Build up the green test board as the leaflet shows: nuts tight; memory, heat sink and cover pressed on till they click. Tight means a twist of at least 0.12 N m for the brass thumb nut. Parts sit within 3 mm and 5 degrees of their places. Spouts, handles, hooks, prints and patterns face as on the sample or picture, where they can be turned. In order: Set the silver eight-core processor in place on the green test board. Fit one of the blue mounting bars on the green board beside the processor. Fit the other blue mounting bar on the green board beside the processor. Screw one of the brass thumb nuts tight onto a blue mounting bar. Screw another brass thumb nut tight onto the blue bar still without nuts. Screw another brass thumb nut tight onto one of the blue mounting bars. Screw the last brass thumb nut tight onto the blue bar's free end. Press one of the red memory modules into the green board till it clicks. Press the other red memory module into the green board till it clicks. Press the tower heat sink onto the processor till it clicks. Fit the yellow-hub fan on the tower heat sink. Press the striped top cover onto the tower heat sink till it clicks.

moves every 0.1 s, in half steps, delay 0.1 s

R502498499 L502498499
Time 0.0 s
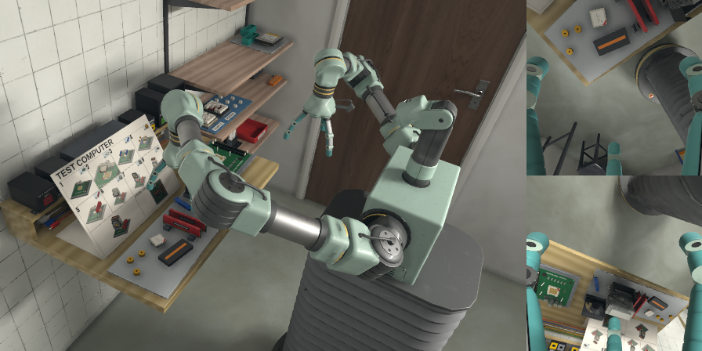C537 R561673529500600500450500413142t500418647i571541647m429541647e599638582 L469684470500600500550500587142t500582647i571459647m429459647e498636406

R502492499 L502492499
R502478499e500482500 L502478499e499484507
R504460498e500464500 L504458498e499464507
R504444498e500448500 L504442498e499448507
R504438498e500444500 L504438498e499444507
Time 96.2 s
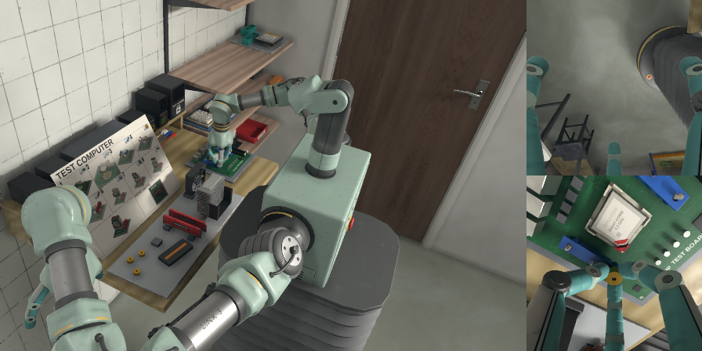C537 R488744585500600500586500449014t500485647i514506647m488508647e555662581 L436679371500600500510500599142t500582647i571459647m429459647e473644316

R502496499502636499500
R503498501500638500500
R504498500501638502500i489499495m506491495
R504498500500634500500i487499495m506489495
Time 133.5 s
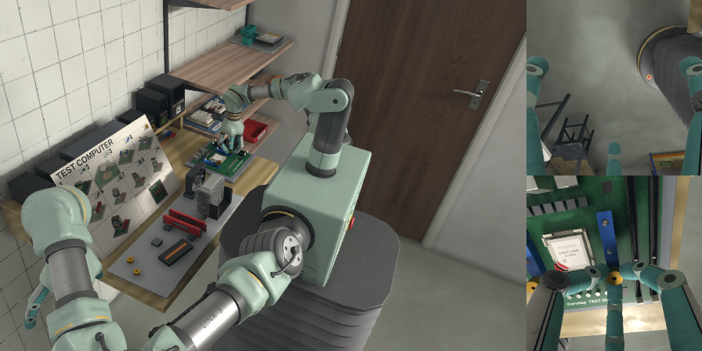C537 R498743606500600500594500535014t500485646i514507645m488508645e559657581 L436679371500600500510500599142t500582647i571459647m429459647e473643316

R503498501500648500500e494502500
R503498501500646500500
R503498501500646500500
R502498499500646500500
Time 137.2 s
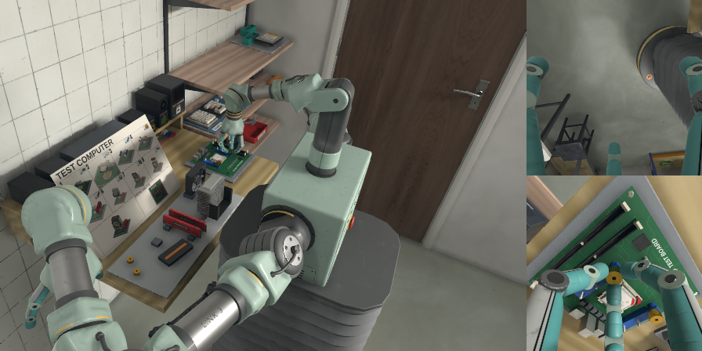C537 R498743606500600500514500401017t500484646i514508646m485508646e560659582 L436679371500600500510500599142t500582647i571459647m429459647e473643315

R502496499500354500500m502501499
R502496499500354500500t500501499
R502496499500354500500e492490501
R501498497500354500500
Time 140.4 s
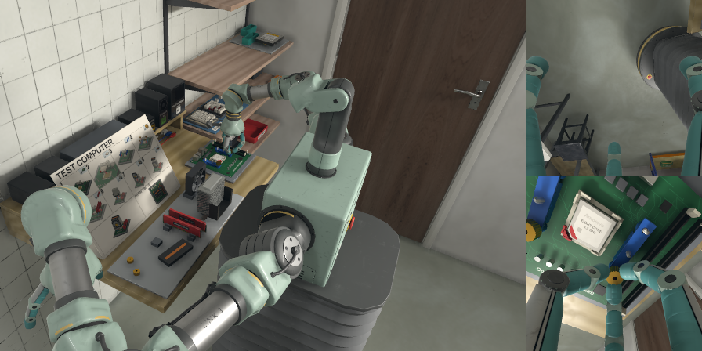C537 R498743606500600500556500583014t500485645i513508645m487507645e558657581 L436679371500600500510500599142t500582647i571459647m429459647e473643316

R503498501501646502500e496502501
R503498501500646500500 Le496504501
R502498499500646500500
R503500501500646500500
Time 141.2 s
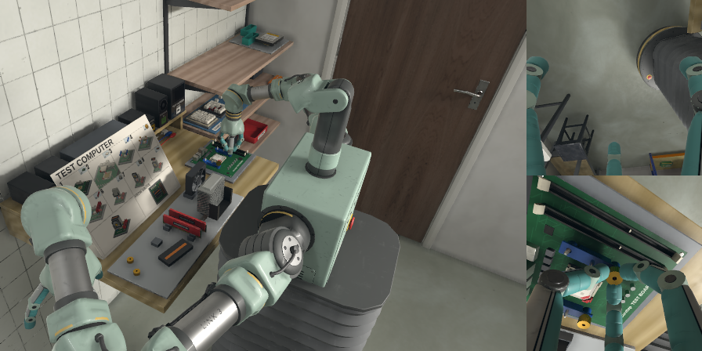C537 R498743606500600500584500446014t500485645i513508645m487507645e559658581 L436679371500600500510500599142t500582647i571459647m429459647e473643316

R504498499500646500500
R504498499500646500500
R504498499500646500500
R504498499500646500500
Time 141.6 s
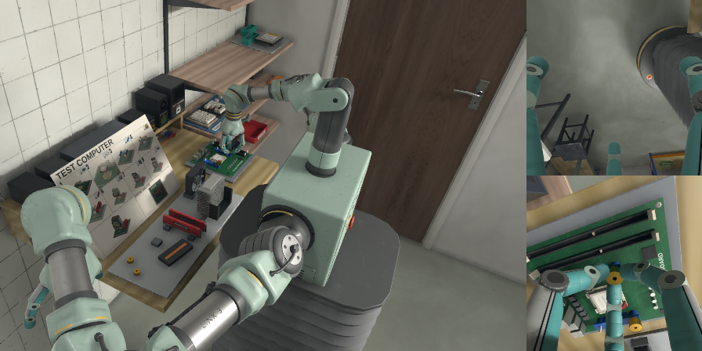C537 R498743606500600500508500400014t500485645i513508645m487507645e560659581 L436679371500600500510500599142t500582647i571459647m429459647e473643315

R504498499498646501500
R504498499498648501500
R504498499498648501500
R502498499500646500500
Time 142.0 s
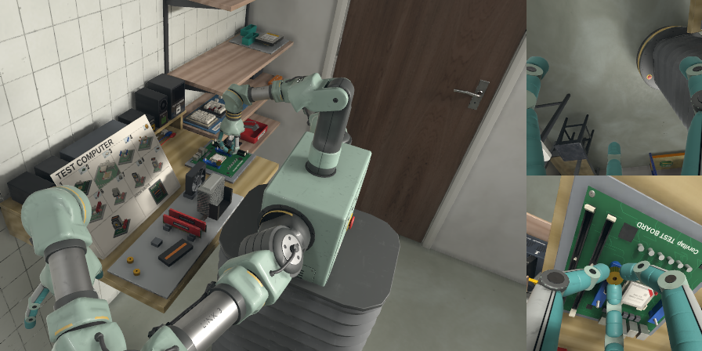C537 R498743607499600500432500426014t500486645i513508645m487507645e560660581 L436679371500600500510500599142t500582647i571459647m429459647e473643316

R502498499500646500500e496506500
R501498497500646500500
R501498497500646500500
R501498497500622500500
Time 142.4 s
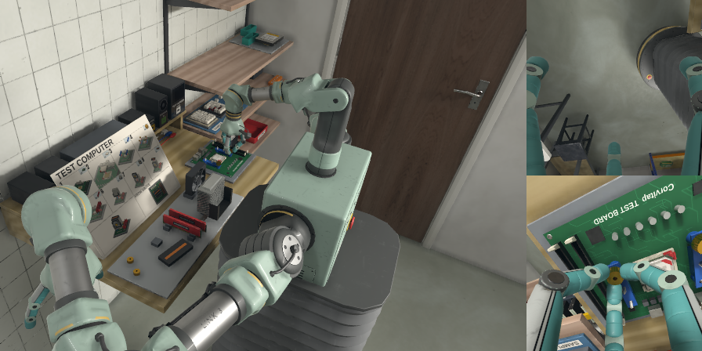C537 R498743607500600500401500489014t500486645i513508645m487508645e560661581 L436679371500600500510500599142t500582647i571459647m429459647e473643316

R502498499500578500500
R502498499500538500500
hold
hold
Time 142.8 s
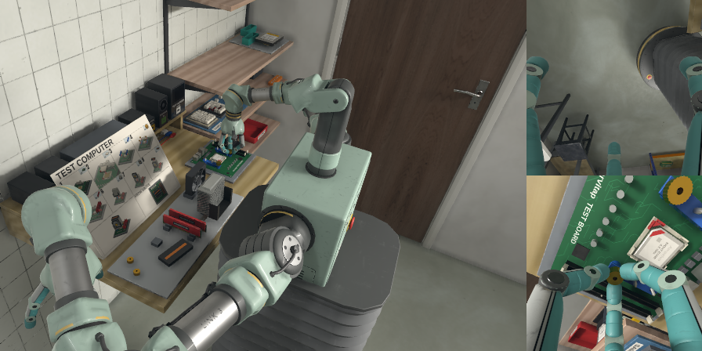C537 R498743607500600500409500542014t500486645i513508645m487507645e561662581 L436679371500600500510500599142t500582647i571459647m429459647e473643316

hold
R502498499498496501500t500504498i494497497m505496497
R501498497500486500500t500501499i498499499m502499499
R501498497500448500500t500499500i501500500m500501500
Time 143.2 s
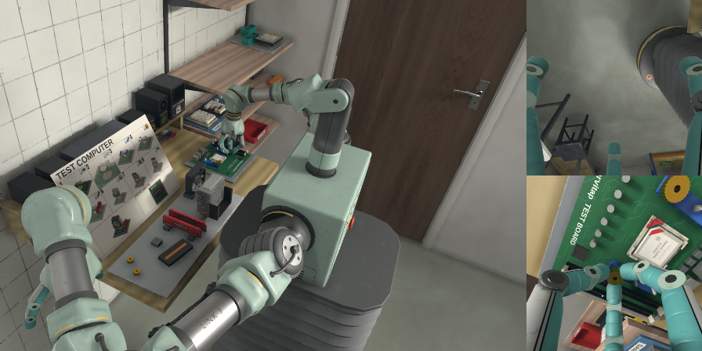C537 R498743607500600500409500541014t500485645i514508645m487507645e561662581 L436679371500600500510500599142t500582647i571459647m429459647e473643316

R501496497500408500500t500501500i499500500m500501500e489490500
R502494499500376500500t500501500i500499500m501500500
R502494499500362500500
R502496499501356502500
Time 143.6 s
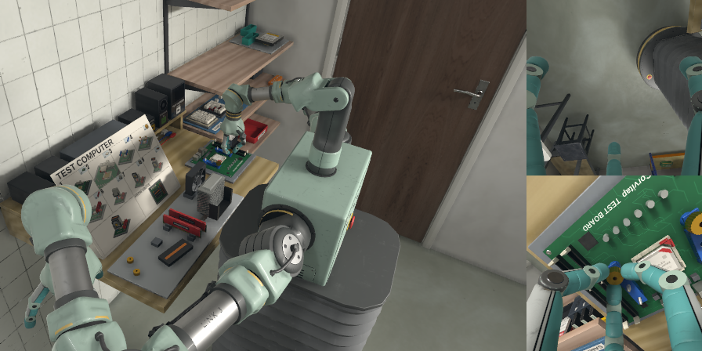C537 R498743607500600500400500493017t500485645i514509645m486508646e560661581 L436679371500600500510500599142t500582647i571459647m429459647e473643316

R501496497500354500500i499499499
R501496497500354500500i499498499m502499499
R501496497500354500500m503499499
R502496499500354500500
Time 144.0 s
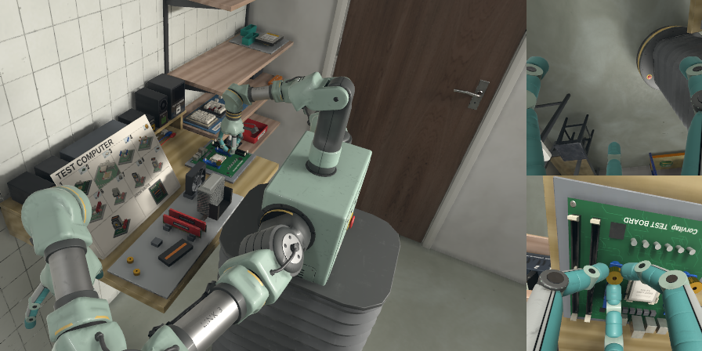C537 R498743606500600500445500417016t500485645i514509645m485507646e560660581 L436679371500600500510500599142t500582647i571459647m429459647e473643315

R502496499500354500500
R502496499500354500500t500502499i499498499m504500498e489488500
R502496499501354502500
R504496499501354502500m505500498
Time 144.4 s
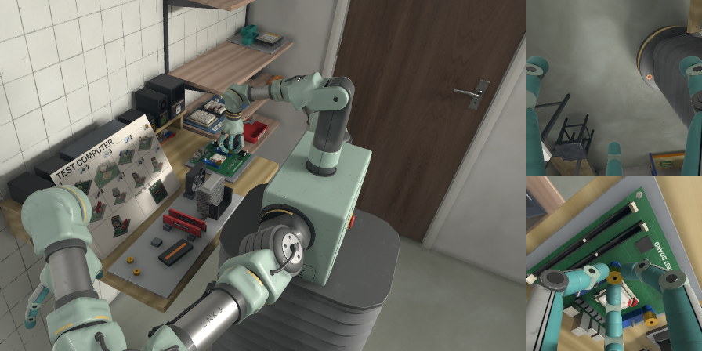C537 R498743607500600500523500403016t500485645i514508645m486508646e559658581 L436679371500600500510500599142t500582647i571459647m429459647e473643315

R504496499500354500500t500502499i498498499
R504496499502354499500
R502496499502354499500m505499498
R502498499500354500500
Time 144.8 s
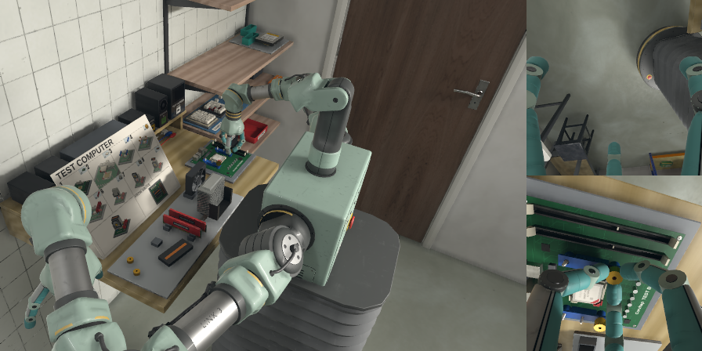C537 R498743606500600500587500450016t500485645i514508645m486508646e559658581 L436679371500600500510500599142t500582647i571459647m429459647e473643315

R502498499500354500500
R502500499500356500500t500503498m506499498
R502500499501362502500
R502500499500400500500
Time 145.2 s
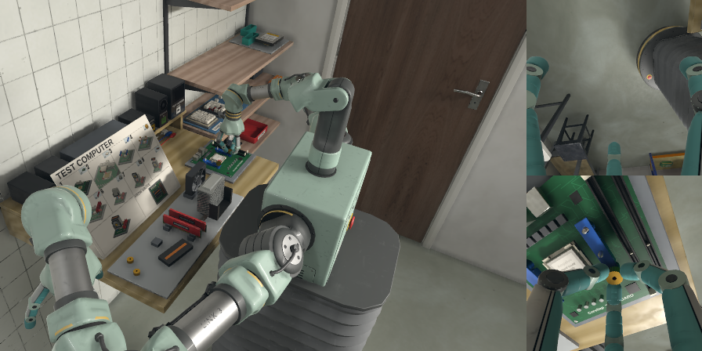C537 R498743606500600500596500528015t500485645i514508645m487508645e559657581 L436679371500600500510500599142t500582647i571459647m429459647e473643315

R503500501500444500500
R503500501500478500500t500503499
hold
Ri497499500m506499498
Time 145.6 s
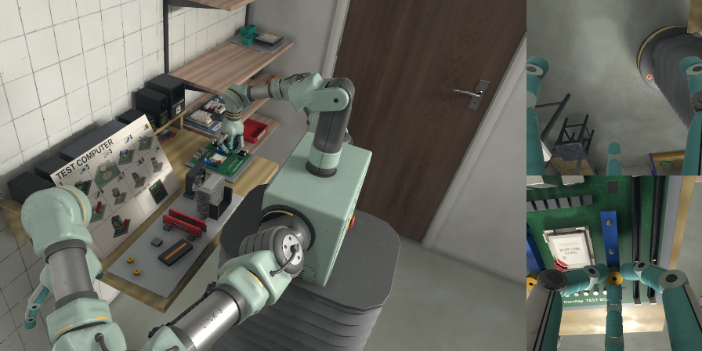C537 R498743606500600500586500551015t500485645i514508645m487508645e559657581 L436679371500600500510500599142t500582647i571459647m429459647e473643316

hold
R503500501500502500500t500500501i499499500m503499499
R503500501500506500500t500502499i495497497m506496497
R502500499500532500500t500505497i492495495m509495495e494498500
R502500499500574500500t500506497i492496496
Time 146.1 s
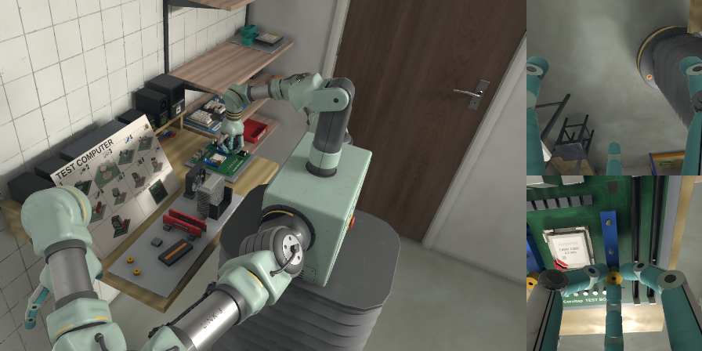C537 R498743606500600500588500548014t500484645i513507645m487507645e559657581 L436679371500600500510500599142t500582647i571459647m429459647e473643316

R502498499500612500500i493497497m509496496
R502498499500634500500
R502498499500642500500
R502498499500646500500
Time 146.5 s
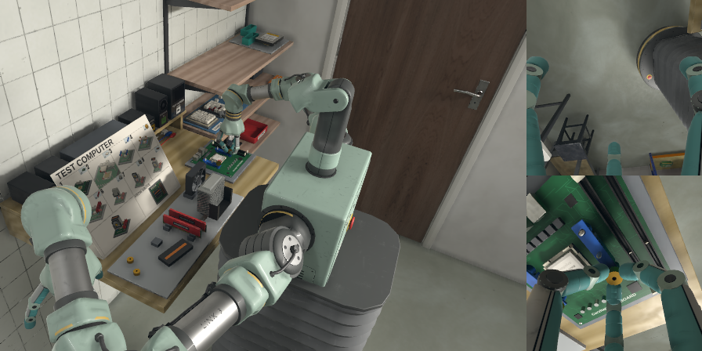C537 R498743606500600500600500493014t500485645i513507645m487507645e559657581 L436679371500600500510500599142t500582647i571459647m429459647e473643316

R503498501500646500500e496500500
R504500500500646500500
R503498501500646500500
R504500499500646500500
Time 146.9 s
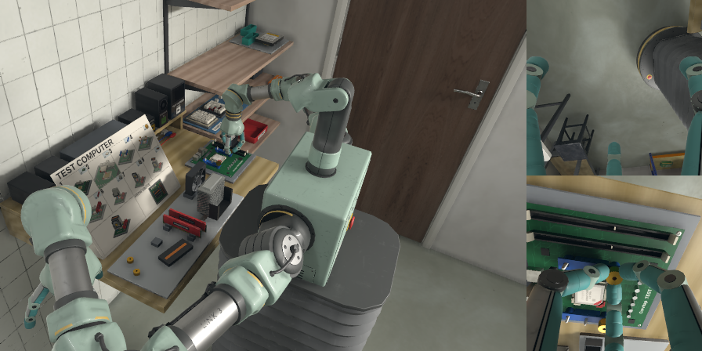C537 R498743606500600500555500416014t500485645i513507645m487507645e559658581 L436679371500600500510500599142t500582647i571459647m429459647e473643316

R504500499500646500500
R504500499500646500500
R504498499500646500500
R504498499500646500500
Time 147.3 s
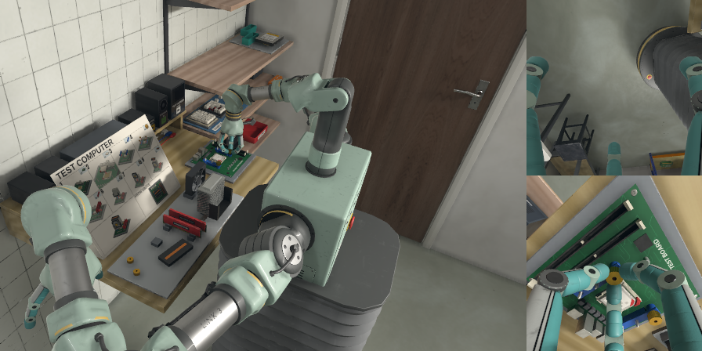C537 R498743606500600500476500403014t500485645i513507645m487507645e560659581 L436679371500600500510500599142t500582647i571459647m429459647e473643315

R504498499500646500500
R504500499500646500500e494504500
R504500499500648500500
R504498499498648501500
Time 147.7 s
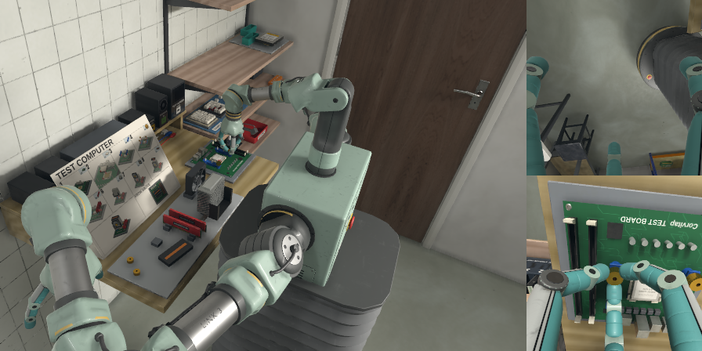C537 R498743607500600500413500451014t500485645i513507645m487507645e560660581 L436679371500600500510500599142t500582647i571459647m429459647e473643316

R502498499498646501500
R502498499498646501500
R501498497500622500500
R501500497500578500500
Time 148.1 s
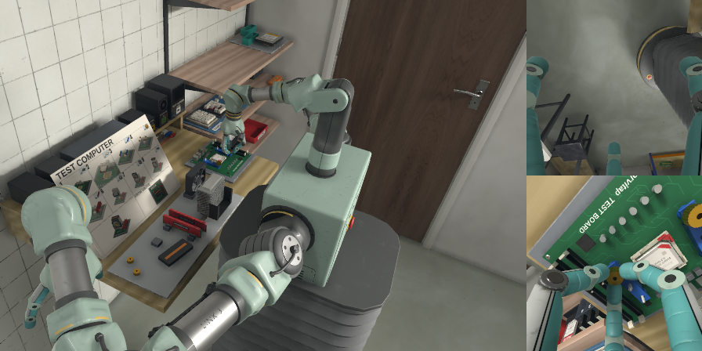C537 R498743607500600500404500529014t500485645i514507645m487507645e561662581 L436679371500600500510500599142t500582647i571459647m429459647e473643316

Rt500504498i492496496
R502498499500512500500
hold
hold
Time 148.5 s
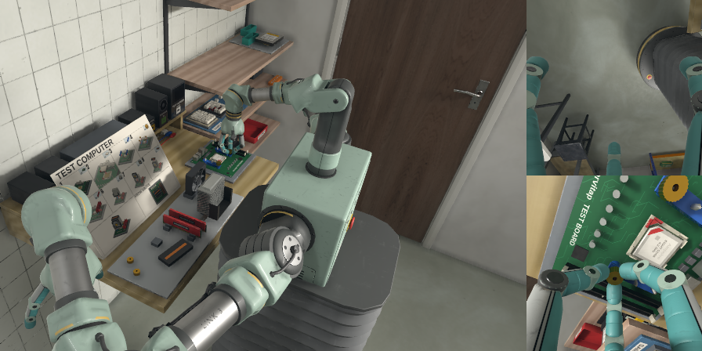C537 R498743607500600500410500544014t500485645i514507645m488507645e561662581 L436679371500600500510500599142t500582647i571459647m429459647e473643316

R501498497500496500500t500503499i494497497m506496497
R501498497500486500500t500501499i498499499m502499499
R501498497500448500500t500501500i499500500m501500500
R501496497500406500500t500501500i499500500m501500500
R502496499500374500500t500501500m501500500e489490500
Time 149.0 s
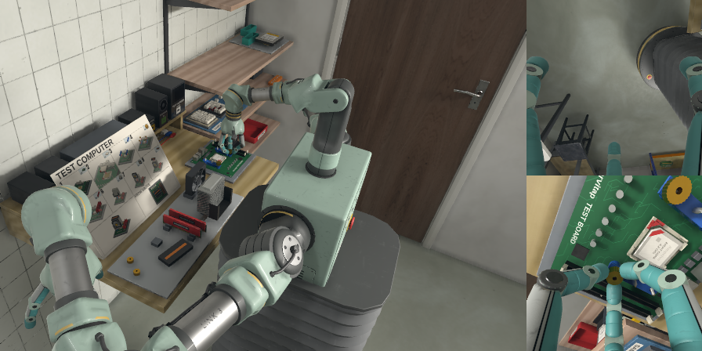C537 R498743607500600500407500536015t500485645i514508645m487508646e561662581 L436679371500600500510500599142t500582647i571459647m429459647e473643316

R502494499500360500500
R502496499500356500500
R502496499501354502500t500501499m502499499
R502496499501354502500i499498499m503499499
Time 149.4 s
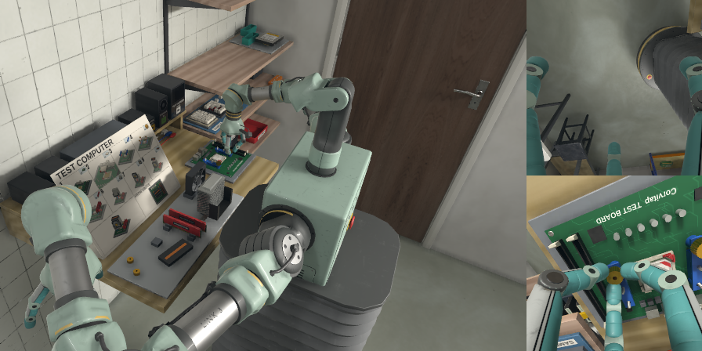C537 R498743607500600500411500455016t500485645i514508646m486508646e560660581 L436679371500600500510500599142t500582647i571459647m429459647e473643315

R504496499500354500500
R504496499502354499500t500502499i499497499m504500498
R502496499502354499500
R502498499500354500500e489488500
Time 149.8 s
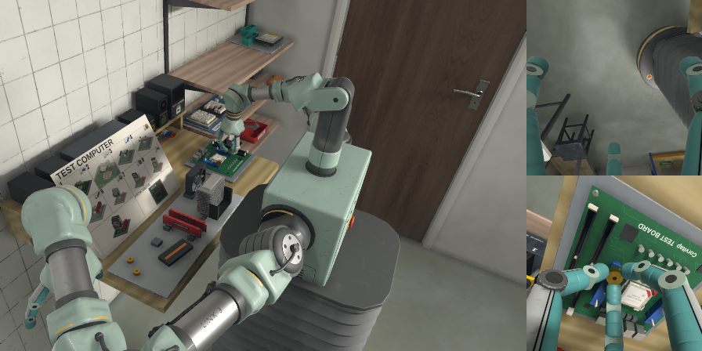C537 R498743607500600500462500407016t500484645i514508645m486508646e560660581 L436679371500600500510500599142t500582647i571459647m429459647e473643315

R504496499500354500500i499497499m505499498
R504496499500352500500
R504496499500352500500t500502499
R502498499500352500500m506499498
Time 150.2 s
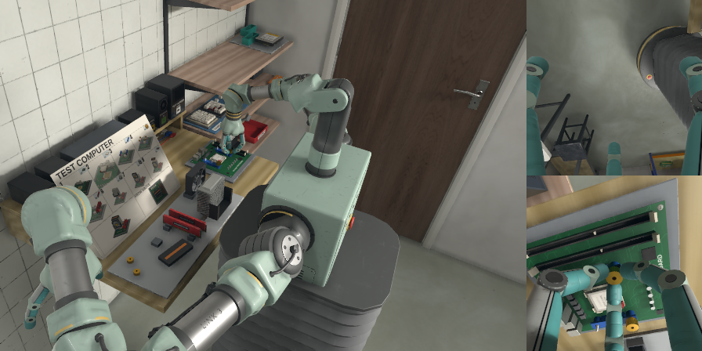C537 R498743606500600500542500409016t500484645i514507645m486508646e559658581 L436679371500600500510500599142t500582647i571459647m429459647e473643316

R502496499501354502500t500503499i498497499
R502496499501354502500m506499498
R502496499501354502500
R502498499500354500500m506498498
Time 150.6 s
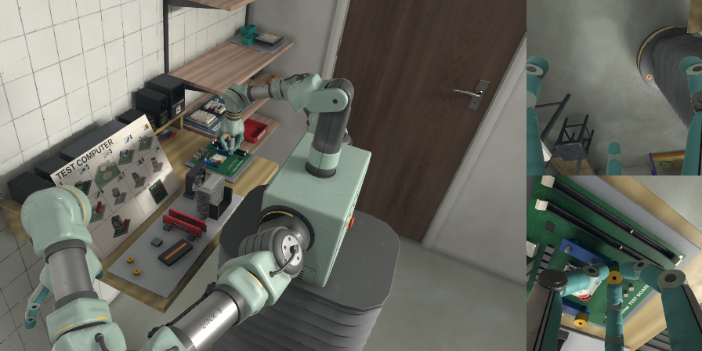C537 R498743606500600500598500479015t500484645i514507645m487508646e559657581 L436679371500600500510500599142t500582647i571459647m429459647e473643316

R502498499500354500500i497498498
R503498501500354500500t500504498m506498497e489492500
R503496501500352500500
R502496499501352502500
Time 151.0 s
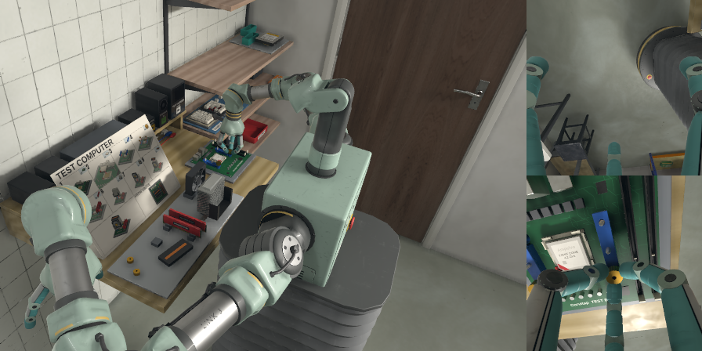C537 R498743606500600500587500549015t500484645i514507645m487508646e559657581 L436679371500600500510500599142t500582647i571459647m429459647e473643316

R502498499501352502500
R502498499501354502500
R502498499500354500500i496498498
R502500499502354499500t500504498
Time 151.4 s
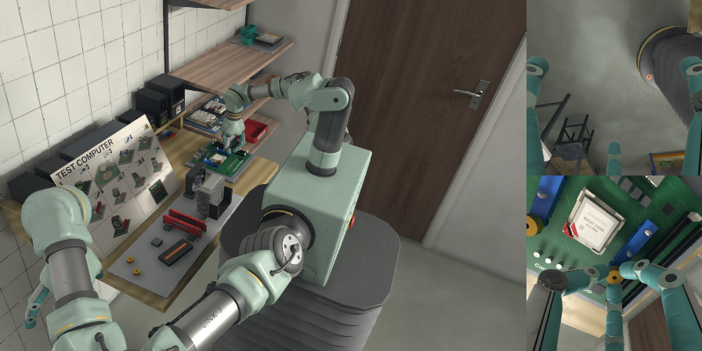C537 R498743606499600500523500597015t500485645i515507645m488508645e559656581 L436679371500600500510500599142t500582647i571459647m429459647e473643315

R502500499502360499500
R502500499500398500500
hold
Rt500504499i495498498
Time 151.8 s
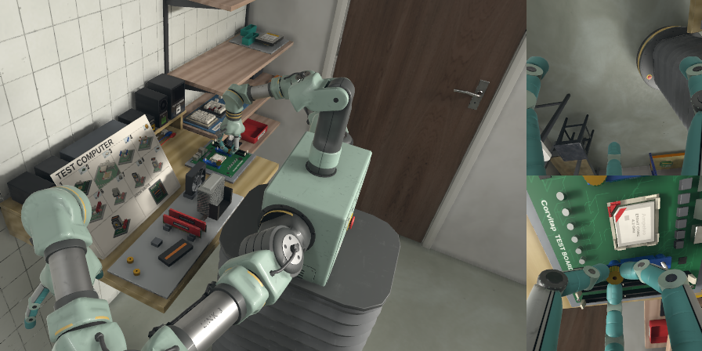C537 R498743607500600500446500584015t500485644i514507645m488508645e558656581 L436679371500600500510500599142t500582647i571459647m429459647e473643315

R501500497500494500500
hold
hold
R502500499500504500500t500500501i498499500m503498499
